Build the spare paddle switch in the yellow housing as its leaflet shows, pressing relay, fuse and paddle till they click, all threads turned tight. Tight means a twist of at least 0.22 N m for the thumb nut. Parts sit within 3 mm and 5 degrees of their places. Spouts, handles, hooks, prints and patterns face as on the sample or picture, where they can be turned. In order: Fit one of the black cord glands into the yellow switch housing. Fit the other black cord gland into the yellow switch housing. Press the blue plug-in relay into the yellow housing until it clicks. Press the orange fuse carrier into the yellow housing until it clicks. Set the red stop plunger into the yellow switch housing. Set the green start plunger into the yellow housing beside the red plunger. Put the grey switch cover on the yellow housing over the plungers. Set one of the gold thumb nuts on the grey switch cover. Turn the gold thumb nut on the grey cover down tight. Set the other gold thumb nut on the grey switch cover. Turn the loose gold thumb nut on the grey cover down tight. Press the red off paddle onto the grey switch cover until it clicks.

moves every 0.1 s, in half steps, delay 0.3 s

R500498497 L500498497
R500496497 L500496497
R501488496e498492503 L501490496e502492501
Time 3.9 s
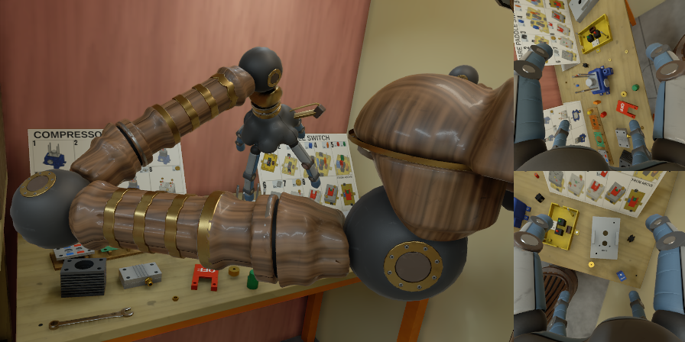C517 R629566566470591530595530506195t500390679i609500679m500609679r391500679e719565499 L518562480523578558582516445196t500610679i610500679m500390679r390500679e438558376

R501478496e499482502 L501480496e500484500
R501470496e499472502 L501470496e502474501
R501464496e498464503 L501464496e502466501
R501454496e498458503 L500456497e500458503
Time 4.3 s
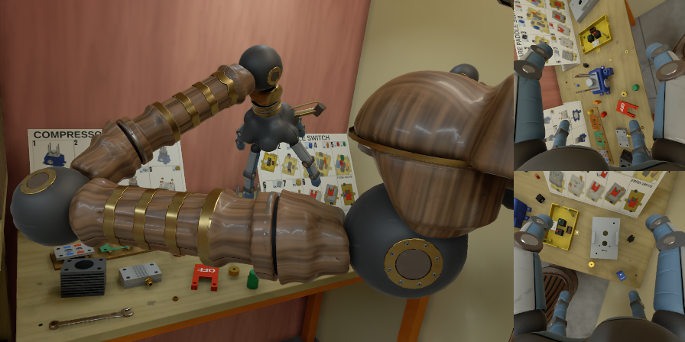C517 R629563566470591530595530506195t500390679i609500679m500609679r391500679e719563499 L518560480523578558582516445196t500610679i610500679m500390679r390500679e438555376

R500448497e497452505 L498448496e500454503
R500444497e495450507 L501444496e500450503
R498448496e497452505 L501448496e500452503
R499450494e498454503 L500452497e500454503
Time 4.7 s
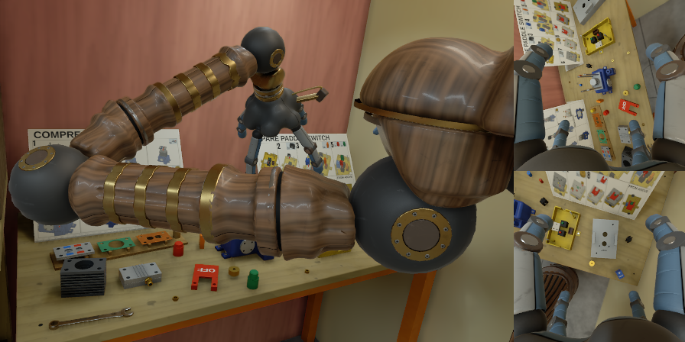C517 R629554566470591530595530506195t500390679i609500679m500609679r391500679e719554500 L518550480523578558582516445196t500610679i610500679m500390679r390500679e438546376

R501452496e498456503 L500456497e502458501
R501454496e498456503 L501456496e500460500
R500456497e498458503 L501456496e500460500
R500454497e498456503 L501454496e502458501
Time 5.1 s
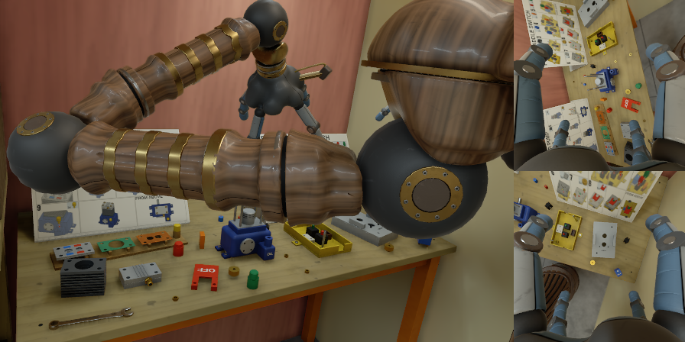C517 R629543566470591529595530506195t500390679i609500679m500609679r391500679e719543500 L518539480523578558582516445196t500610679i610500679m500390679r390500679e437535376

R501452496e498456503 L501454496e500458503
R501456496e498460503 L501458496e500460500
R501456496e498460503 L498458496e500460500
R498458496e498460503 L498460496e502462501
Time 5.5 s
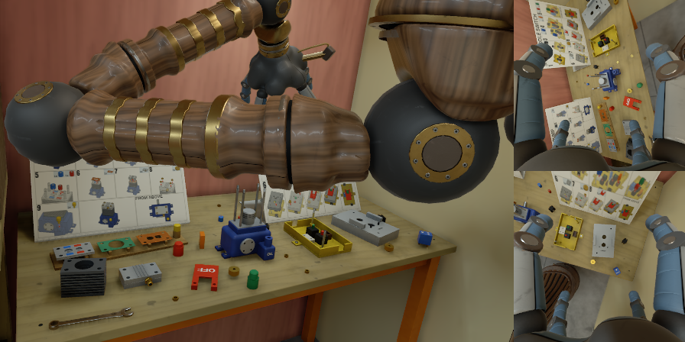C517 R629535566470591529595530506195t500390679i609500679m500609679r391500679e719536500 L519531480523578558582516445196t500610679i610500679m500390679r390500679e437528376

R498458496e498458503 L501458496e500462503
R501460496e498462503 L501460496e500462503
R501462496e498466503 L501462496e500466503
R501462496e498466503 L500464497e502468501
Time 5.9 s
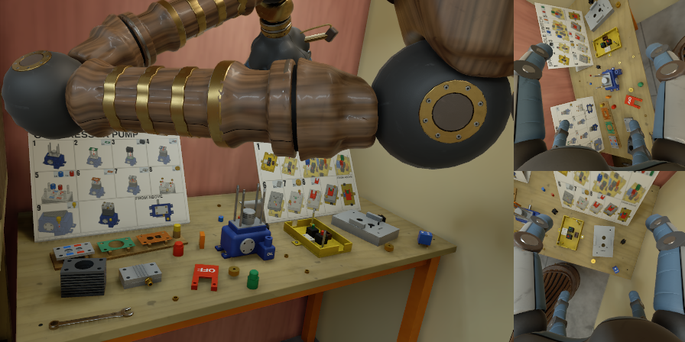C517 R629525566470591529595530506195t500390679i609500679m500609679r391500679e719524500 L518521480523578558582516445196t500610679i610500679m500390679r390500679e437517376

R501460496e496462502 L500462497e502466501
R501454496e498458503 L499456494e502460501
R498454496e498456503 L499456494e502458501
R498454496e497456505 L501454496e500456503
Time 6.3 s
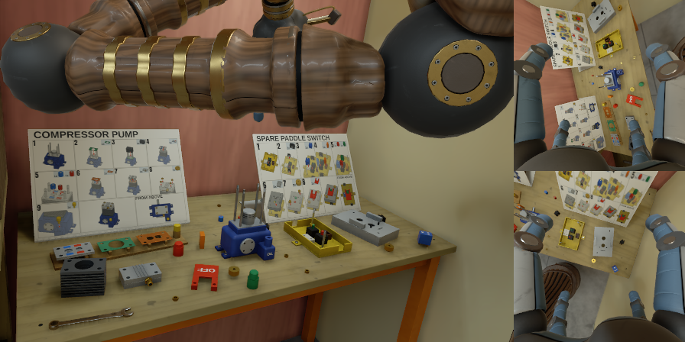C517 R629518566470591529595530506195t500390679i609500679m500609679r391500679e719518500 L518514480523578558582516445196t500610679i610500679m500390679r390500679e437511376

R501456496e498460503 L501458496e500460503
R501460496e498462503 L501460496e500464503
R501464496e498466503 L501464496e502468501
R501470496e497470500 L501470496e500472500
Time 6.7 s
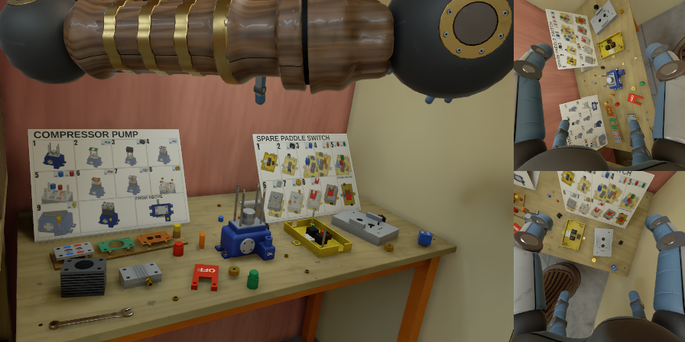C517 R629507566470591529595530506195t500390679i609500679m500609679r391500679e719507500 L518503480523578558582516445196t500610679i610500679m500390679r390500679e437499376

R501478496e498478499 L500480497e501480498
hold
R498496496 L499496494
hold
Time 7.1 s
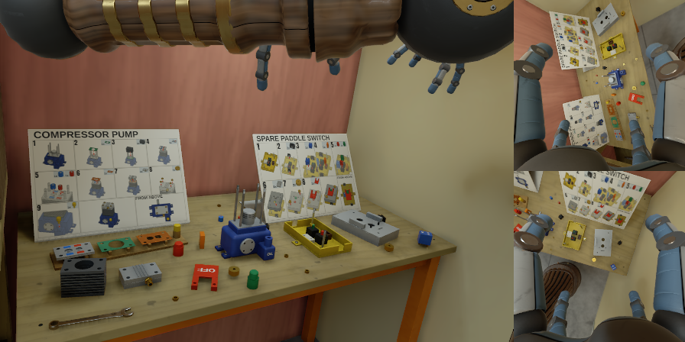C517 R629501566470591529595530506195t500390679i609500679m500609679r391500679e719500499 L519497480523578558582516445196t500610679i610500679m500390679r390500679e438493376

R500494497
hold
L501496496
R501506498502502497500t500506500i494500500m500494500r506500500
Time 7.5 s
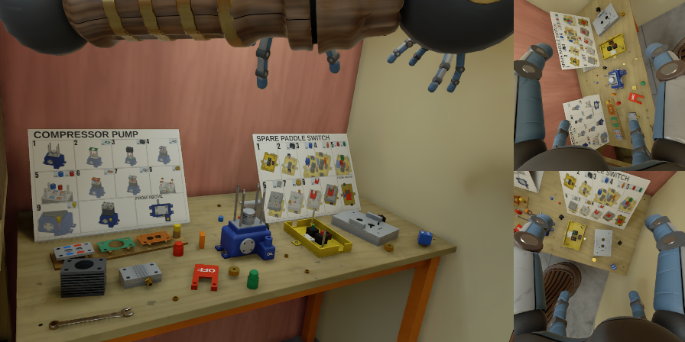C517 R629501566470591529595530506195t500390679i609500679m500609679r391500679e719500499 L518497480523578558582516445196t500610679i610500679m500390679r390500679e438493375

R502522504506504495500t500512500i489500500m500489500r511500500
R504540512511508488500t500511500i489500500m500489500r511500500
R503554520518514481500t500509500i489500500m500489500r511500500e498510499
R503566524522518479500t500506500i489500500m500489500r511500500e497516498
R503572527521520481500t500505500i489500500m500489500r511500500e493522500
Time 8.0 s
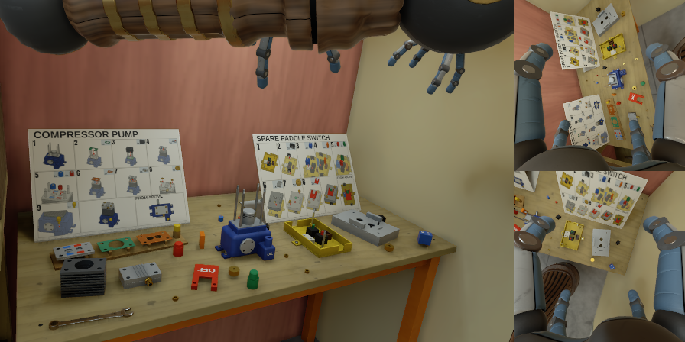C517 R629503567472591532596528505186t500397679i603500679m500603679r397500679e719501499 L518497480523578558582516445196t500610679i610500679m500390679r390500679e438492376

R505576528518518485500t500505500i489500500m500489500r511500500e492530497
R506580526514516490500t500507500i489500500m500489500r511500500e490542493
R506580526510516497500t500508500i489500500m500489500r511500500e489548492
R508580527506514502500t500508500i489500500m500489500r511500500e488550489
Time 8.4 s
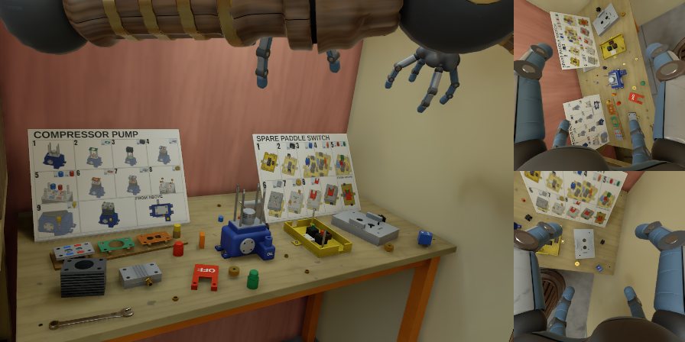C517 R631520575492588547599512494160t500408679i588500679m500588679r412500679e718507498 L518497480523578558582516445196t500610679i610500679m500390679r390500679e438492376

R508580527503512502500t500508500i489500500m500489500r511500500e488554486
R509578526502512504500t500509500i489500500m500489500r511500500e487552484
R507580525501510506500t500509500i488500500m500488500r512500500e487550484
R507580525501510506500t500509500i488500500m500488500r512500500e484550484
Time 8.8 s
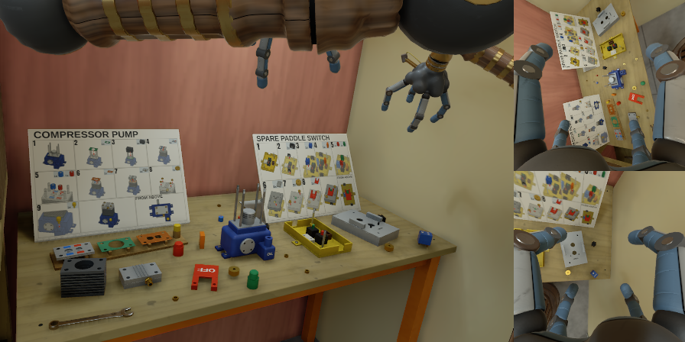C517 R632536581499585553598511485140t500416679i576500679m500576679r424500679e717515495 L518497480523578558582516445196t500610679i610500679m500390679r390500679e438492376

R506580526501510506500t500510500i488500500m500488500r512500500e483548486
R508580527500510507500t500511500i487500500m500487500r513500500e482544487
R508580527498512506500t500512500i487500500m500487500r513500500e466566486
R508578527497512505500t500512500i487500500m500487500r513500500e438596481
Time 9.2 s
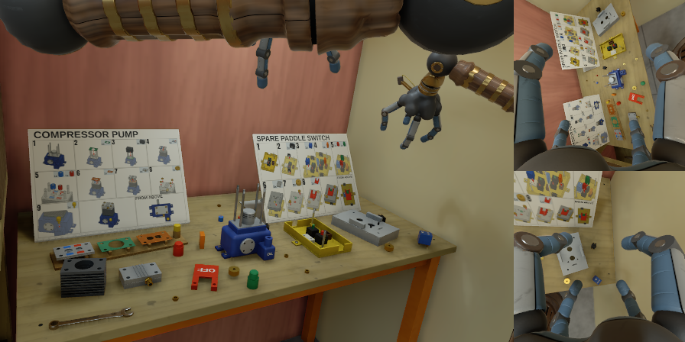C517 R635556588500585553596514476112t500429679i560500679m500560679r440500679e714528491 L518497480523578558582516445196t500610679i610500679m500390679r390500679e438492376

R506580526494510505500t500513500i487500500m500487500r513500500e419608480
R508582527489510505500t500513499i487500499m500487499r513500499e410598486
R508580527484512506500t500513499i488500499m500488499r512500499e407578501
R508580527479512505500t500513500i494500500m500494500r506500500e423544519
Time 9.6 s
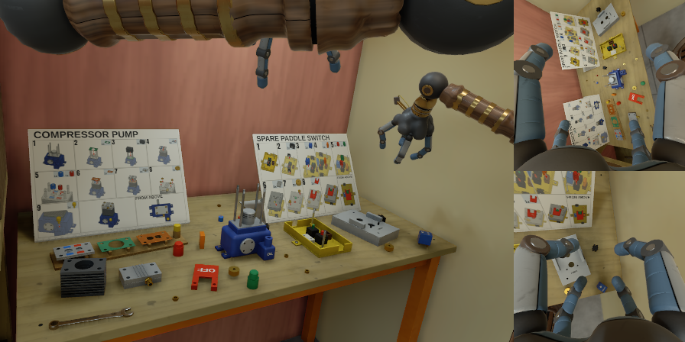C517 R636574595501586550593518468082t500444679i545500679m500545679r455500679e702547486 L519497480523578558582516445196t500610679i610500679m500390679r390500679e438492376

R507582529476512503500t500512500i496500500m500496500r504500500e448508539
R508580530472512502500t500502500e462482554
R508578530471512504500t500507497i486500495m500486495r514500495e463472560
R508578530473510503500t500503500i499500500m500499500r501500500e460470560
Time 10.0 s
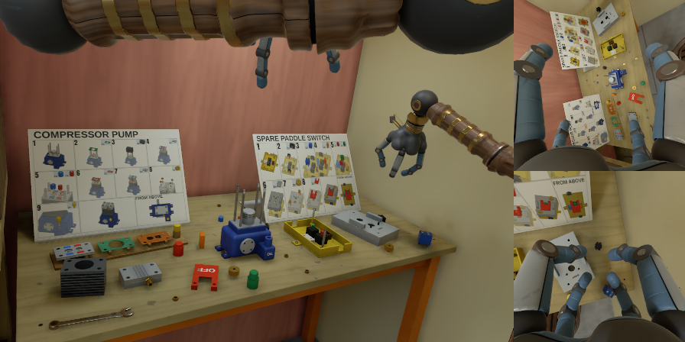C517 R637590600500592540590517460055t500459679i533500679m500533679r467500679e689557487 L518497480523578558582516445196t500610679i610500679m500390679r390500679e438492376

R506578526474510502500t500504499i495500498m500495498r505500498e456468559
R506576526477512501500t500509496i489500494m500489494r511500494e450468560
R504576522482510502500t500499501i503500501m500503501r496500501e447472555
R503574517484508501500t500499502i508500503m500508503r492500503e447474548
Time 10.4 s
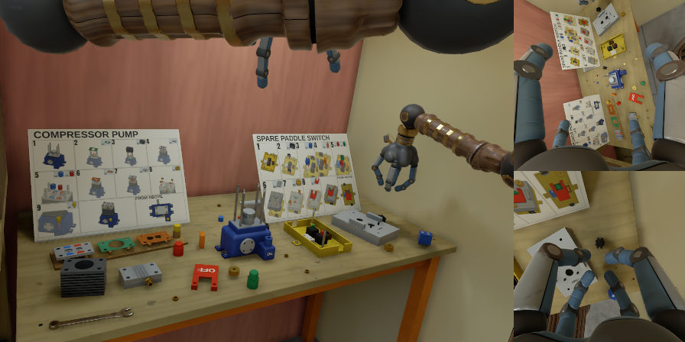C517 R640611608500599516585508448040t500467678i527500677m500527677r473500677e679550502 L519497480523578558582516445196t500610679i610500679m500390679r390500679e438492376

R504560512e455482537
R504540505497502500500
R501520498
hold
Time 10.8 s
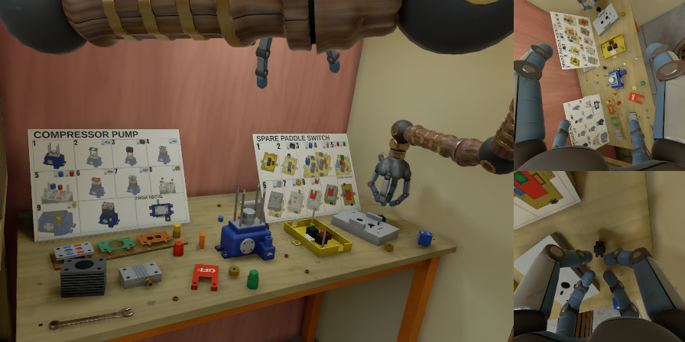C517 R641628612500600501581500442040t500468678i529500678m500529678r471500678e669545512 L518497480523578558582516445196t500610679i610500679m500390679r390500679e437492376

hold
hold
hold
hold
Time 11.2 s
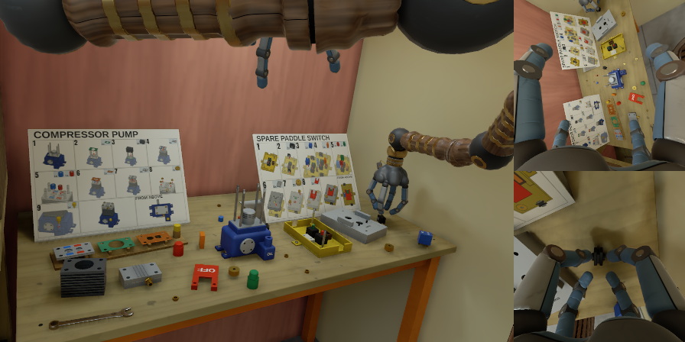C517 R641633613500600500581500441043t500468679i532500679m500531679r469500679e667545513 L518497480523578558582516445196t500610679i610500679m500390679r390500679e437492376

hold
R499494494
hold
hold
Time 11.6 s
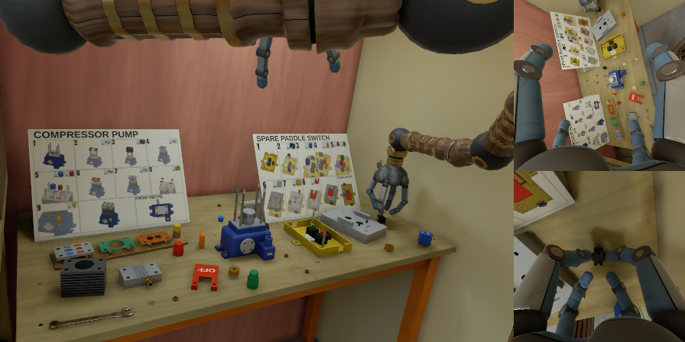C517 R641633613500600500581500441043t500468679i532500679m500531679r469500679e667545513 L518497480523578558582516445196t500610679i610500679m500390679r390500679e438492376

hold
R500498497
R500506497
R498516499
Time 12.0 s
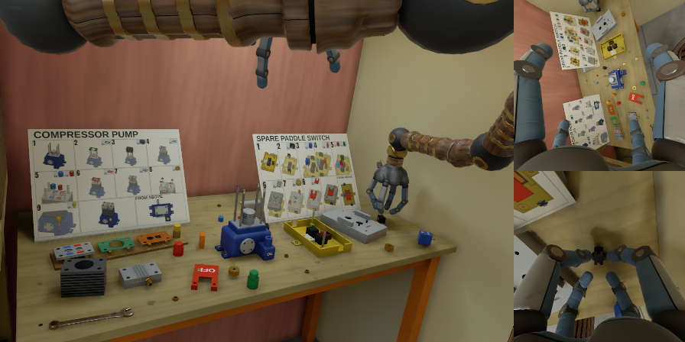C517 R641632613500600500581500441043t500468679i532500679m500531679r469500679e667545512 L518497480523578558582516445196t500610679i610500679m500390679r390500679e438492376

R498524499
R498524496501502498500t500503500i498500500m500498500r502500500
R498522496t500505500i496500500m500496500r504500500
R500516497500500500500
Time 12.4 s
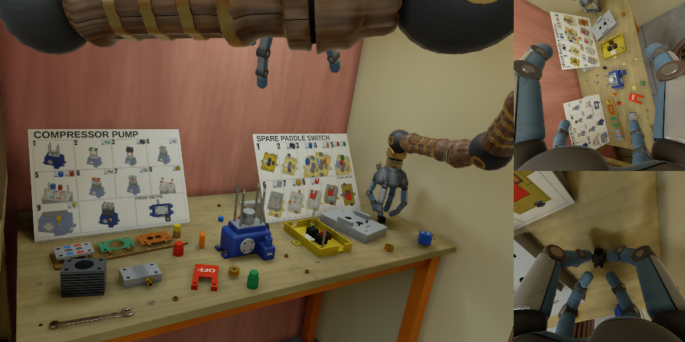C517 R641636613500600500581500441043t500468679i532500679m500531679r469500679e665545513 L518497480523578558582516445196t500610679i610500679m500390679r390500679e438492376

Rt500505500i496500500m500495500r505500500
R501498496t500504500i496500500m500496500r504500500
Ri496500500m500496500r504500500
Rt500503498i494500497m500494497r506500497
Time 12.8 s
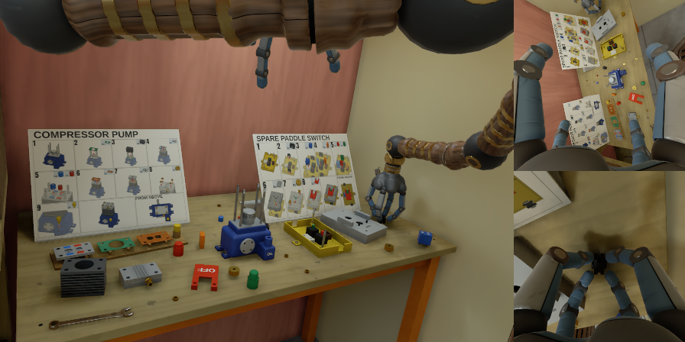C517 R640640613500600500581500441034t500474679i528500679m500528679r472500679e663546514 L518497480523578558582516445196t500610679i610500679m500390679r390500679e438492376

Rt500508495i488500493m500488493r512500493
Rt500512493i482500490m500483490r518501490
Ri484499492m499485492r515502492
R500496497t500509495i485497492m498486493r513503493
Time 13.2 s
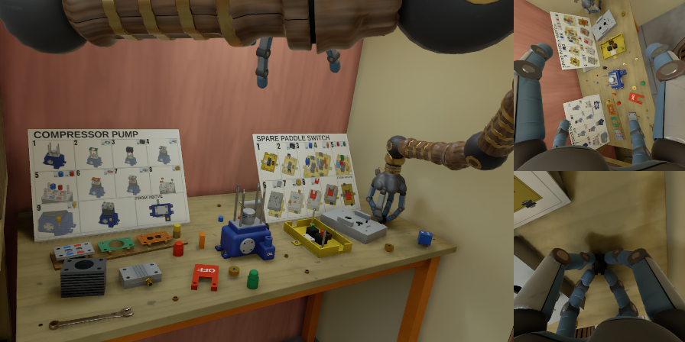C517 R641640613500600500581500441029t500476678i525500678m501525678r475499678e664546513 L518497480523578558582516445196t500610679i610500679m500390679r390500679e438492376

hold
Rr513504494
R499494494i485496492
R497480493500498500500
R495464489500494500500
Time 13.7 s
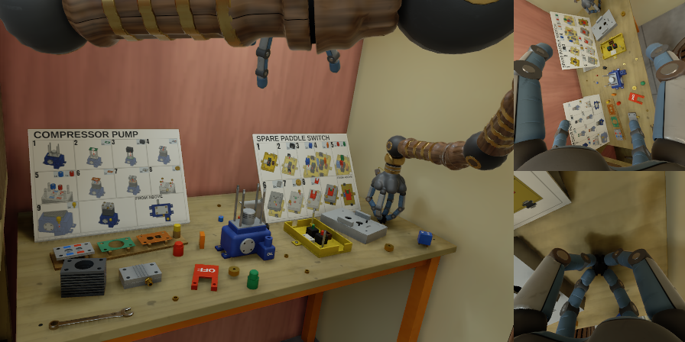C517 R640640613500600500581500441025t500478677i524502677m501523677r478498676e663546513 L518497480523578558582516445196t500610679i610500679m500390679r390500679e438492376

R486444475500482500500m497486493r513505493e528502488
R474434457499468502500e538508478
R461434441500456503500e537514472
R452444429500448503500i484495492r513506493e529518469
